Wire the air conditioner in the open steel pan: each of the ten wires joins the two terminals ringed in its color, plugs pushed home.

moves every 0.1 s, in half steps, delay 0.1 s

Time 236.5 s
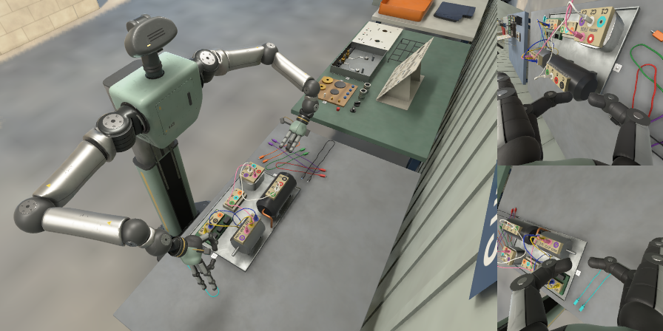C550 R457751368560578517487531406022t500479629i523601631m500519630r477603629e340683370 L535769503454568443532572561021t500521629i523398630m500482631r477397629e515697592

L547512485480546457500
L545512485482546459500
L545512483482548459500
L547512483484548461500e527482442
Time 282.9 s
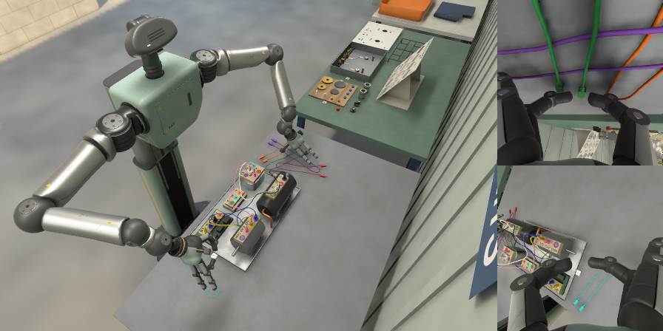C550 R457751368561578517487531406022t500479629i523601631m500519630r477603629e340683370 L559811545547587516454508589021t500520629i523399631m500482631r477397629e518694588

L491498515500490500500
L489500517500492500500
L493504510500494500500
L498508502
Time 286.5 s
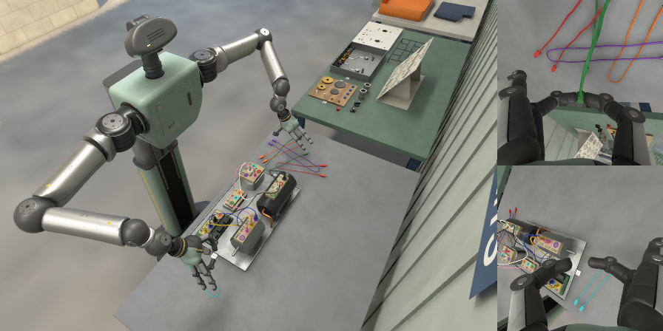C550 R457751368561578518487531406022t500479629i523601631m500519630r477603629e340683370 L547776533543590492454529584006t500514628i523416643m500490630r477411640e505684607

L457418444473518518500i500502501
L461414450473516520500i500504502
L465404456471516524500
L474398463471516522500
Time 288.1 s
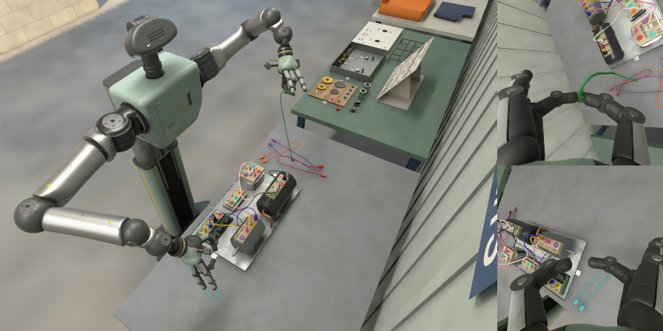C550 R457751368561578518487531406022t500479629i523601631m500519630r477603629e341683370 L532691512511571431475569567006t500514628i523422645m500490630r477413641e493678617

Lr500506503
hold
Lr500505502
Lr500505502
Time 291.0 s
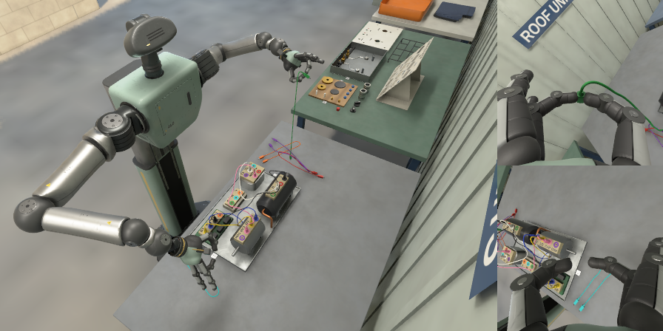C550 R457751368560578517487531406022t500479629i523601631m500519630r477603629e341683369 L550687536543504410445580477006t500514629i523423645m500490630r477423646e451712627

L524500535548516501500t500487492m500521485e569412514
L522498531554524505500e590398505
L520498527552530501500e598402490
L517496525552536495500e605410472
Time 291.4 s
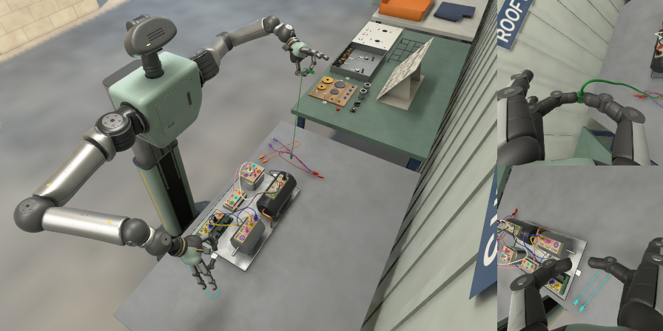C550 R457751368560578517487531406022t500479629i523601631m500519630r477603629e341683370 L556688545533535412448584515006t500514629i523423645m500490630r477423646e468690629

L515496521545534489500e598428464
L509498514531524490500e566454470
L503498510520516493500e541472480
L498500508512510497500t500489493m500519487e525482489
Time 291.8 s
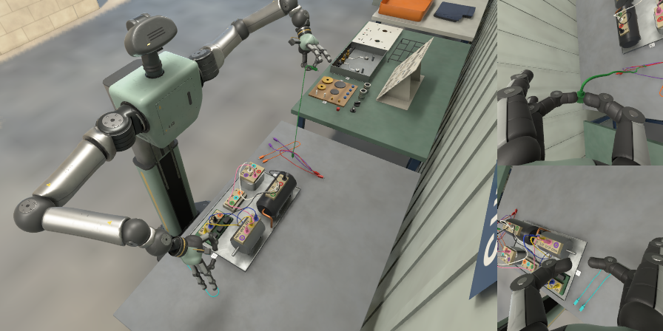C550 R457751368560578518487531406022t500479629i523601631m500519630r477603629e341682370 L560688548519556419459579546006t500514629i523423645m500490630r477423646e481680625

L498496506510508497500t500492496i500501501m500514492r500501500e519480489
L500498508510506495500t500494497m500510494e513480489
L502498508510506495500e508476494
L502498508510508495500r500499500e506470494
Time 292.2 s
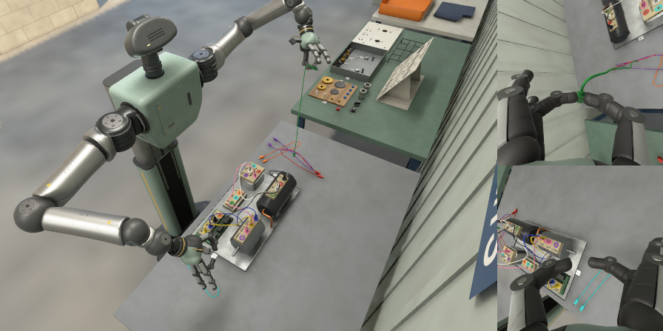C550 R457751368560578517487531406022t500479629i523601631m500519630r477603629e341682370 L560688550515563424465576555007t500514629i523423646m500490631r477424646e485675622

L502500508510508495500i500499499e504466494
L502500508510508495500e506466492
L503498510512510493500e507462490
L502498508510510493500e505464490
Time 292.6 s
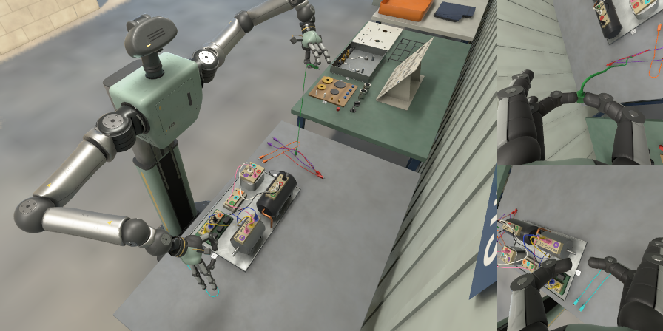C550 R457751368561578517487531406022t500479629i523601631m500519630r477603629e341683370 L561689552513568428472572563007t500514629i523423645m500490631r477422646e486667621

hold
hold
L498498502
L498500502502500500500
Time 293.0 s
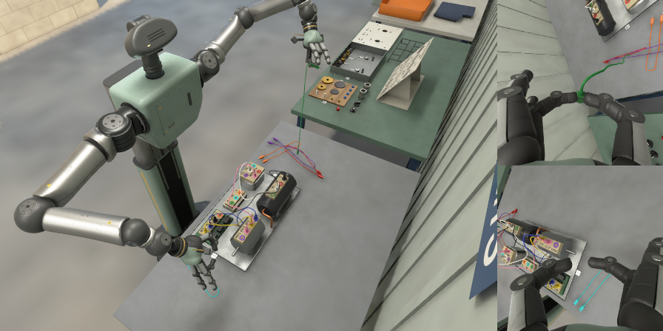C550 R457751368560578517487531406022t500479629i523601631m500519630r477603629e341683370 L562688552512570430475571566007t500514629i523423645m500490631r477423646e486665620

hold
L496498500500500500500
hold
hold
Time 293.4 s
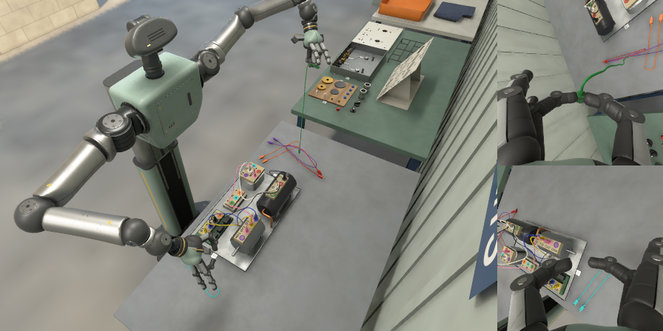C550 R457751368560578517487531406022t500479629i523601631m500519630r477603629e340683370 L562688552512570430475570567007t500514629i523423645m500490631r477423646e487664620

hold
hold
hold
L494498500
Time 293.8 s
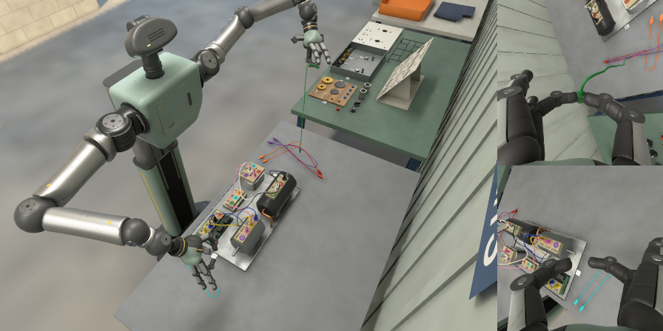C550 R457751368560578517487531406022t500479629i523601631m500519630r477603629e340683370 L562688552512570430475570567007t500514629i523423645m500490631r477423646e487664620

hold
hold
hold
L507500516e498484498
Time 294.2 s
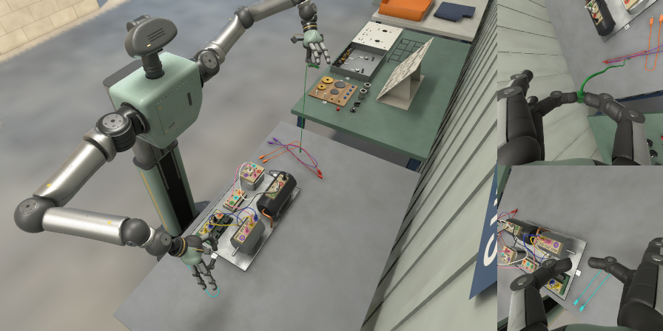C550 R457751368560578517487531406022t500479629i523601631m500519630r477603629e341683370 L562688552512570430475571567007t500514629i523423645m500490631r477423646e486664620

L520500529e494460494
L533500544e493438486
L541502554e499424474
L547502559e506428466
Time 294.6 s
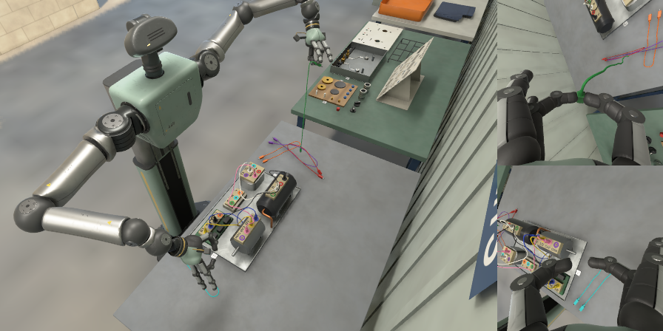C550 R457751368560578517487531406022t500479629i523601631m500519630r477603629e341682370 L566689558511570430475570567007t500514629i523423645m500490631r477423646e485657619

L547500559
L545500559
L541502556
L533502544
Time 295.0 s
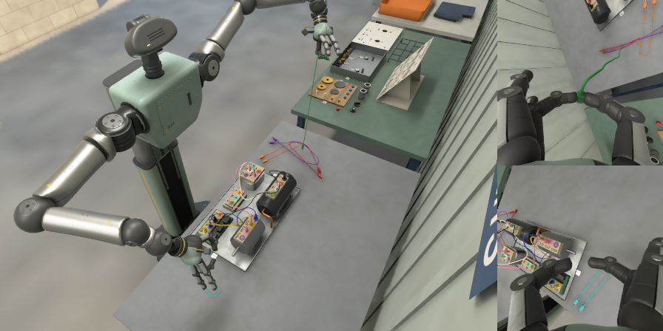C550 R457751368560578517487531406022t500479629i523601631m500519630r477603629e341683370 L576689570511570430476571567007t500514629i523423645m500490631r477423646e489643610

L522500533t500493496m500512493r500500499
L509498518t500491495m500514491
L500498506t500490494m500516489
Lt500493496i500501501m500511493r500501500
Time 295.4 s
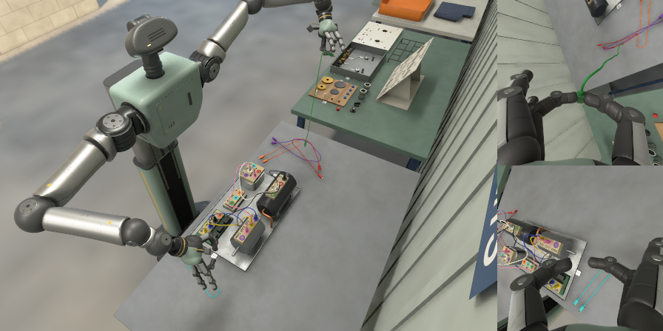C550 R457751368560578517487531406022t500479629i523601631m500519630r477603629e340683370 L582690577511570430476570567006t500514629i523423645m500490631r477423645e495640603

Lt500494497m500510494r500500501
hold
hold
hold
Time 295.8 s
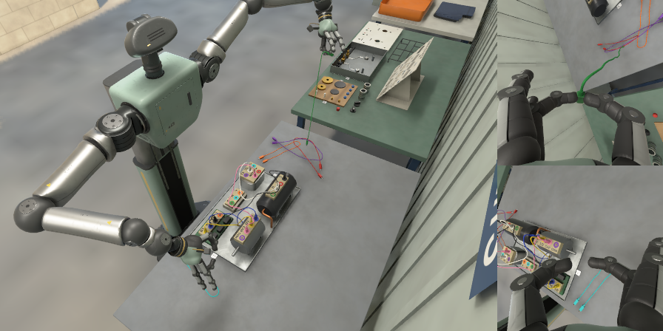C550 R457751368560578517487531406022t500479629i523601631m500519630r477603629e340683370 L582690577511570430476570567007t500514629i523423646m500490631r477422646e495640603

hold
Li500499499r500499499
hold
hold
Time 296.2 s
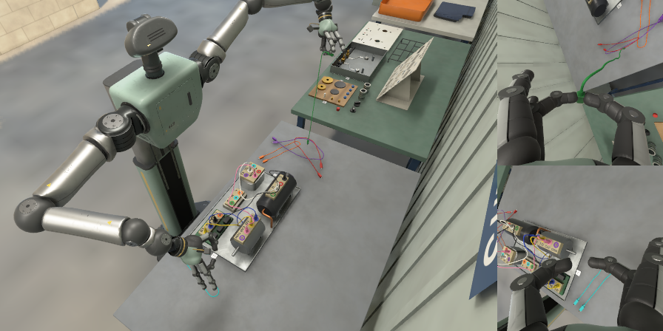C550 R457751368560578517487531406022t500479629i523601631m500519630r477603629e340683370 L582690577511570430476570567007t500514629i523423646m500490631r477423646e495640603

hold
hold
hold
hold
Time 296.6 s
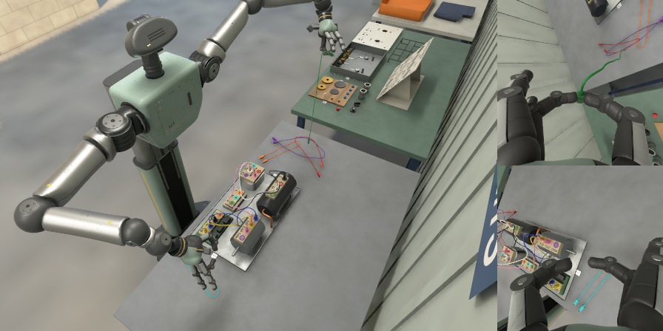C550 R457751368560578517487531406022t500479629i523601631m500519630r477603629e340683370 L582690577511570430475570567007t500514629i523422645m500490631r477422645e495641603

hold
hold
hold
hold
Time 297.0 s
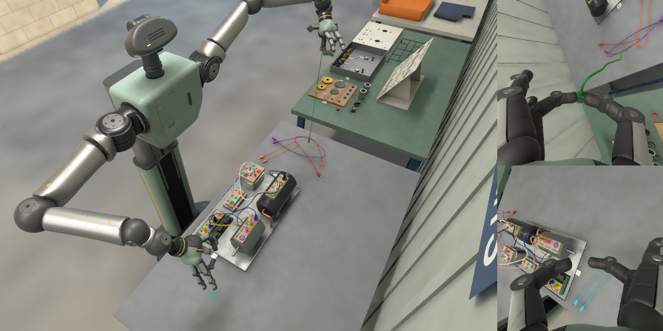C550 R457751368560578517487531406022t500479629i523601631m500519630r477603629e340683370 L582690577511570430475570567007t500514629i523422645m500490631r477422645e495641603

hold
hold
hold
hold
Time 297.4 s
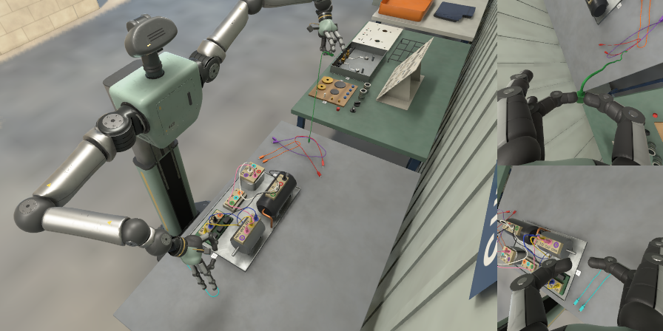C550 R457751368560578517487531406022t500479629i523601631m500519630r477603629e340683370 L582690577511570430475570567007t500514629i523422645m500490631r477422645e495641603

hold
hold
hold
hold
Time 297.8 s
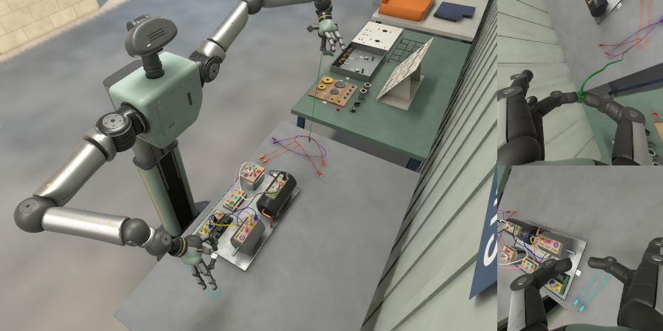C550 R457751368560578517487531406022t500479629i523601631m500519630r477603629e340683370 L582690577511570430475570567007t500514629i523422645m500490631r477422645e495641603

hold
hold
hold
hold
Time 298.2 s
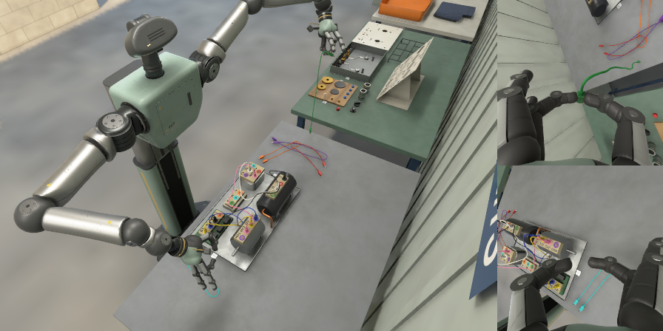C550 R457751368560578517487531406022t500479629i523601631m500519630r477603629e340683370 L582690577511570430475570567007t500514629i523422645m500490631r477422645e495640603

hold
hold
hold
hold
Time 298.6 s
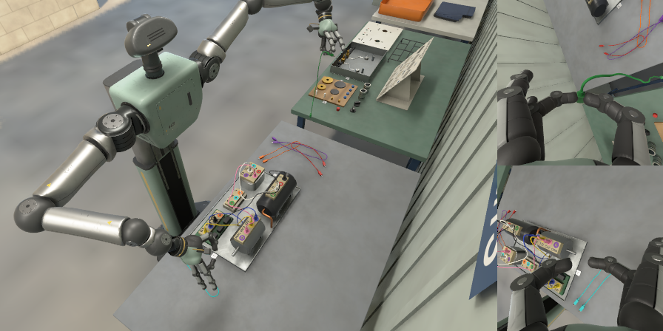C550 R457751368560578517487531406022t500479629i523601631m500519630r477603629e340683370 L582690577511570430475570567007t500514629i523422645m500490631r477422645e495640603

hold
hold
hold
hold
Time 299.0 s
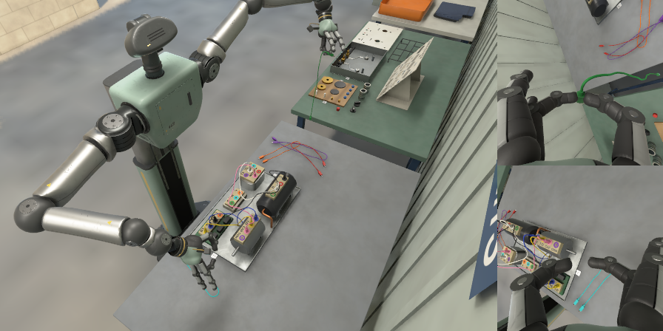C550 R457751368560578517487531406022t500479629i523601631m500519630r477603629e340683370 L582690577511570430475570567007t500514629i523422645m500490631r477422645e495640603

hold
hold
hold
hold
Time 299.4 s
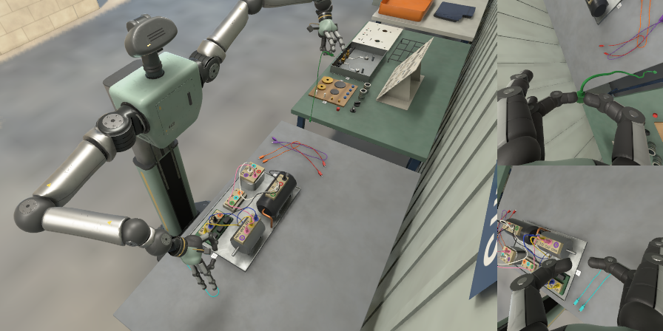C550 R457751368560578517487531406022t500479629i523601631m500519630r477603629e340683370 L582690577511570430475570567007t500514629i523422645m500490631r477422645e495640603

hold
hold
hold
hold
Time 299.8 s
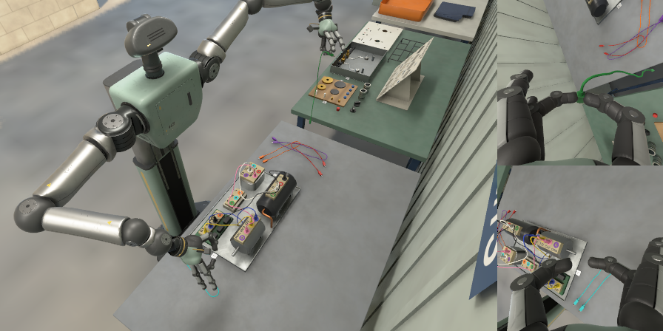C550 R457751368560578517487531406022t500479629i523601631m500519630r477603629e340683370 L582690577511570430475570567007t500514629i523422645m500490631r477422645e495640603

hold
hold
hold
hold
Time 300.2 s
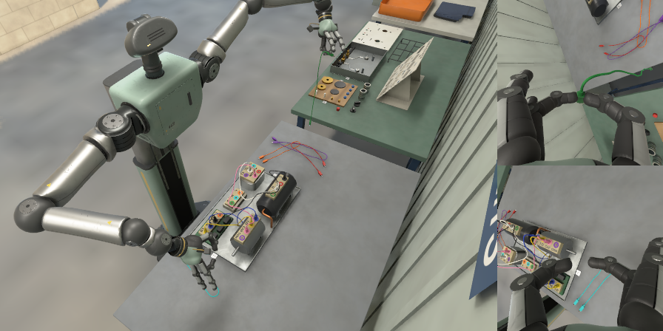C550 R457751368560578517487531406022t500479629i523601631m500519630r477603629e340683370 L582690577511570430475570567007t500514629i523422645m500490631r477422645e495640603

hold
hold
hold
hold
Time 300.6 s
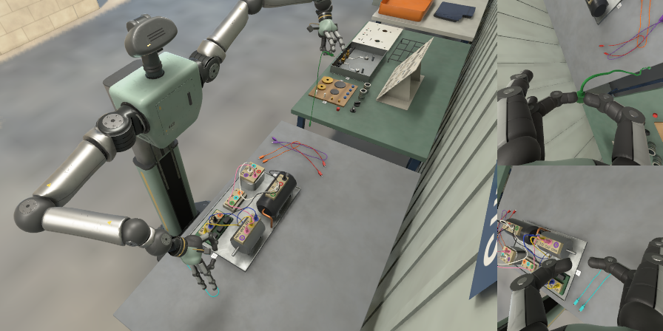C550 R457751368560578517487531406022t500479629i523601631m500519630r477603629e340683370 L582690577511570430475570567007t500514629i523422645m500490631r477422645e495640603

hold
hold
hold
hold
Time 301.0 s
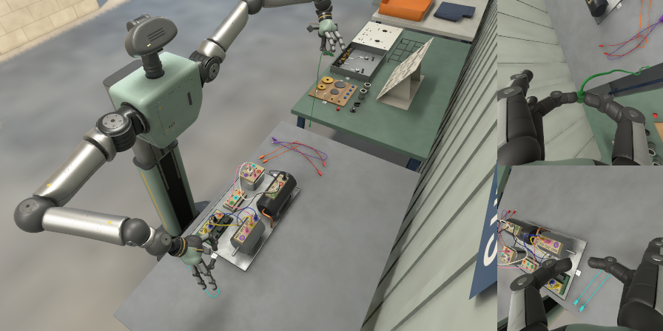C550 R457751368560578517487531406022t500479629i523601631m500519630r477603629e340683370 L582690577511570430475570567007t500514629i523422645m500490631r477422645e495640603

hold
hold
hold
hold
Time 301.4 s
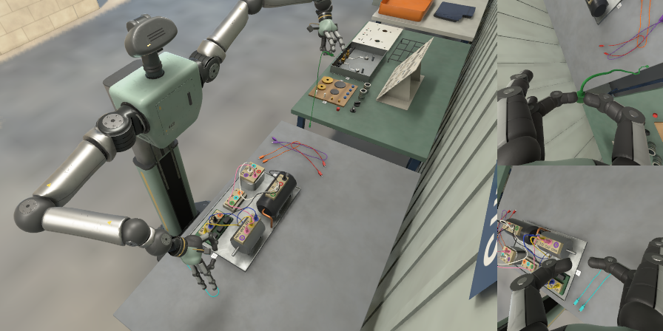C550 R457751368560578517487531406022t500479629i523601631m500519630r477603629e340683370 L582690577511570430475570567007t500514629i523422645m500490631r477422645e495640603

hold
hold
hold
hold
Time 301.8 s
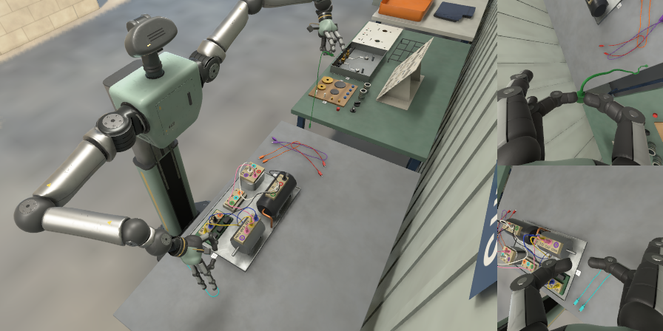C550 R457751368560578517487531406022t500479629i523601631m500519630r477603629e340683370 L582690577511570430475570567007t500514629i523422645m500490631r477422645e495640603

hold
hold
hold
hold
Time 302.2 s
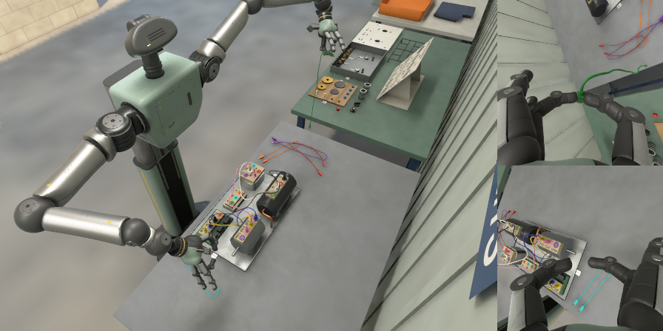C550 R457751368560578517487531406022t500479629i523601631m500519630r477603629e340683370 L582690577511570430475570567007t500514629i523422645m500490631r477422645e495640603

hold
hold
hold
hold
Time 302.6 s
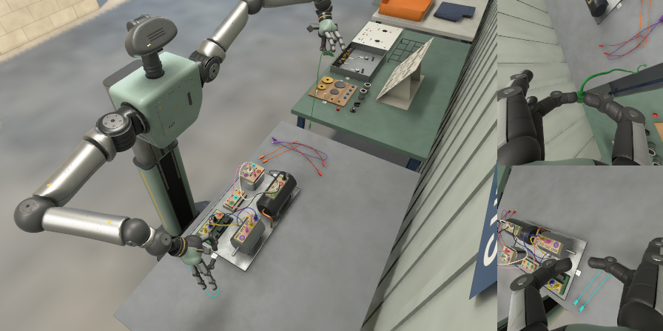C550 R457751368560578517487531406022t500479629i523601631m500519630r477603629e340683370 L582690577511570430475570567007t500514629i523422645m500490631r477422645e495640603

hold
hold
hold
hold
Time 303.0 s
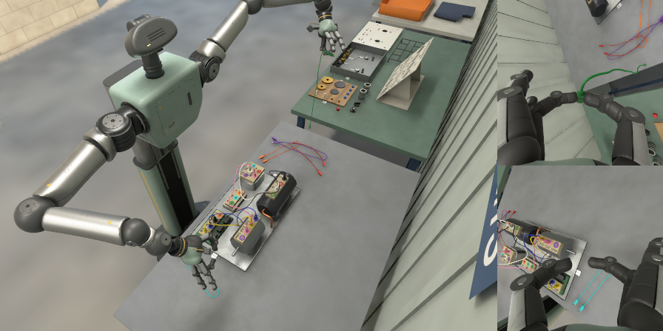C550 R457751368560578517487531406022t500479629i523601631m500519630r477603629e340683370 L582690577511570430475570567007t500514629i523422645m500490631r477422645e495640603

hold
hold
L499496484498500500500
L500494466496500498500
L501498456494498498500
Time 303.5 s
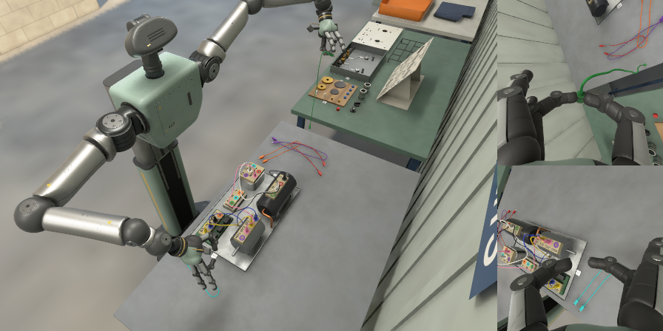C550 R457751368560578517487531406022t500479629i523601631m500519630r477603629e340683370 L583689576511570429475571566007t500514629i523422645m500490631r477422645e495641604

L501502452492496498500
L503502452490496495500
L503498450486494495500
L504494438478490497500
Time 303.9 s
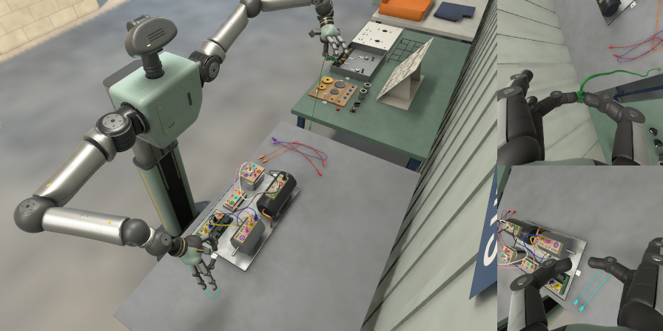C550 R457751368560578518487531406022t500479629i523601631m500519630r477603629e340683370 L584690565515564425476576560007t500514629i523422645m500490631r477422645e493650611

L506494428472486500500
L506498422472486502500
L506500422474488501500
L505502412474486501500e541652478
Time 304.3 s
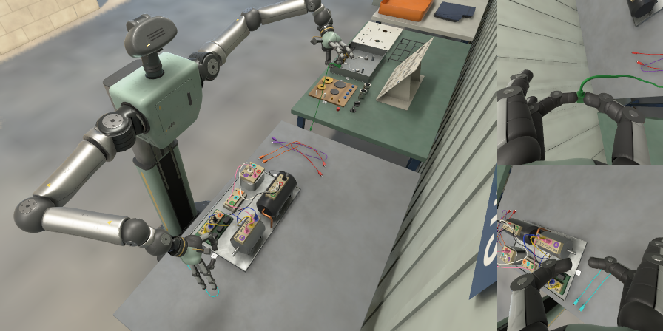C550 R457751368560578517487531406022t500479629i523601631m500519630r477603629e341683370 L586689549523549416471586542007t500514629i523422645m500490631r477422645e497676615

L506504399476482503500e524630473
L508508395474478507500t500493496m500511494r500501500
L508496393469478510500t500492495m500513492
L506496393469478510500t500491494m500515490
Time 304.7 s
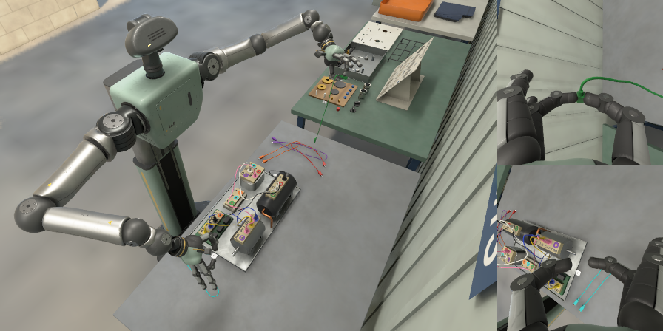C550 R457751368560578517487531406022t500479629i523601631m500519630r477603629e340683370 L589689527533534412463590521007t500514629i523422645m500490631r477422645e501702607

L506498393473482510500t500489493m500517489
L508500387477486513500t500488493m500519488
L510500387483490515500t500487492m500521486
L511504381487494517500
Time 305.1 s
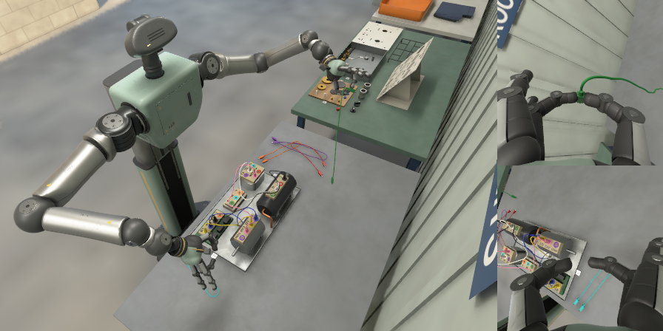C550 R457751368560578517487531406022t500479629i523601631m500519630r477603629e340683370 L591689507541521411454589500006t500514628i523422645m500490630r477423645e504712599

L509504381491498517500
L509504385495502514500
L508504391497506512500
L506508403499510510500
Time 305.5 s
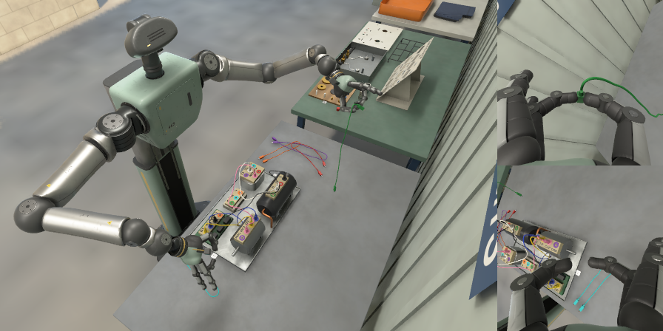C550 R457751368560578517487531406022t500479629i523601631m500519630r477603629e340683370 L595690481540519410443582493006t500513629i523422645m500490630r477423645e514716582

L505512412501512510500
L502516424503514512500
L492522434503518514500t500489493m500519488
L489518457501514510500t500490494i500501501m500516490
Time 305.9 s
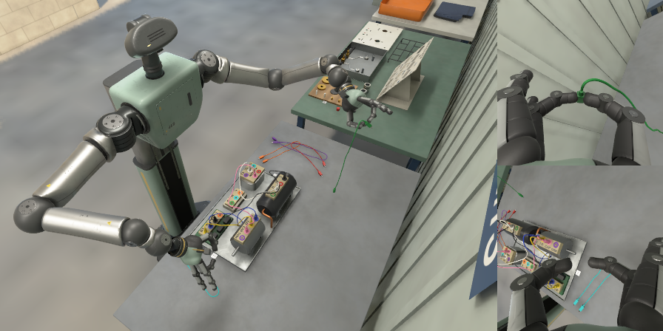C550 R457751368560578517487531406022t500479629i523601631m500519630r477603629e340683370 L596693461530523407436577498006t500513629i523422645m500490630r477423645e521713565

L491508482t500494496i500502501m500511493r500501501
L496500500500502502500t500494497i500501501m500510495
hold
L498498504500500500500i500499500r500499500
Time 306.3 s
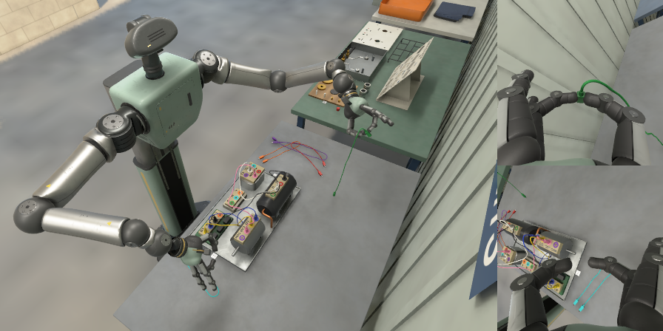C550 R457751368561578518487531406022t500479629i523601631m500519630r477603629e340683370 L595696455522524406432573503007t500514629i523424646m500490631r477423645e523711560

hold
hold
L487510485500508506500
L476524469503518514500
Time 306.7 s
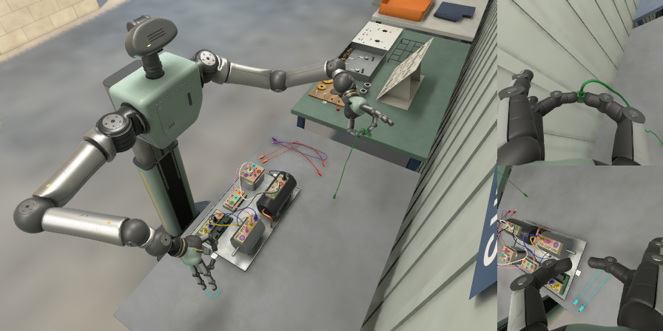C550 R457751368561578518487531406022t500479629i523601631m500519630r477603629e340683370 L595696455522525406432573503007t500514629i523422646m500490631r477422645e523711559

L466534466503524518500
L456538472503528520500
L443542483505530522500e511470477
L432542494505532522500t500493496m500511493e510466495
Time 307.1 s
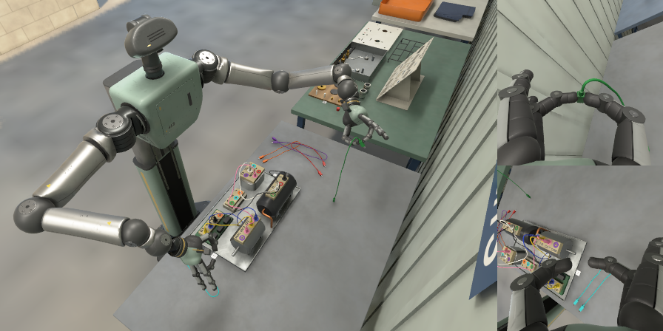C550 R457751368560578518487531406022t500479629i523601631m500519630r477603629e340683370 L588703448503528404425564516007t500514629i523422646m500490631r477422645e525708553

L420546501507532522500t500494497m500510494e508472502
L414548505509532522500e510472499
L404552503511536521500e510468495
L402552504513536521500t500493496m500511493e510466493
